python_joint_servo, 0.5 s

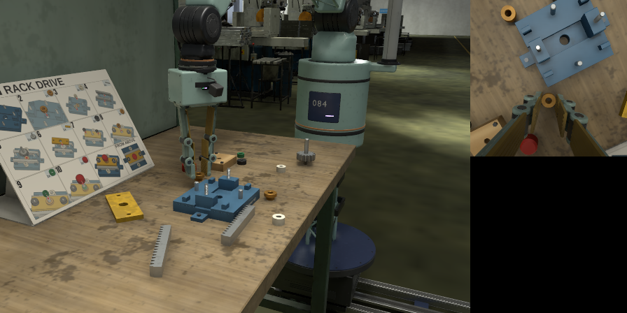R joints 8 59 82 0 39 -63, 934 -122 49, 0 0 -100, 82 -57 0, 29. Torso joints 235. Base. Camera 1848 388 401, -87 -39 -30, -41 91 1
arm.servo_j([0.133, 1.024, 1.430, -0.006, 0.684, -1.096])
arm.gripper.move(0.029)
torso.move(0.235)
base.move(0.000, 0.000, 0.000)

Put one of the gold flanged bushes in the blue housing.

arm.servo_j([0.053, 1.037, 1.244, -0.004, 0.865, -1.437])
arm.gripper.move(0.019)
